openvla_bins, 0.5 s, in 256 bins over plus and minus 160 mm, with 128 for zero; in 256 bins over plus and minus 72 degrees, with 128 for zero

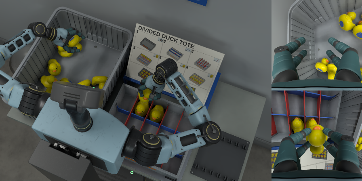R 54 14 1606, -32 46 83, -90 -41 -12, 25, tips 19 -20 130, 19 21 131, -19 21 131, -19 -21 131. L -282 -235 1739, 74 18 65, -39 90 19, 53, tips 18 35 131, 19 -34 131, -19 -34 131, -19 34 131. Base. Camera 1699, -1 -41 -91

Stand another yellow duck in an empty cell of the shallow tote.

198 177 141 115 146 124 23 128 128 128 128 128 128 128 128 128 128 128 128 92 102 187 104 98 64 120 128 128 128 128 128 128 128 128 128 128 128 128 128 128 128
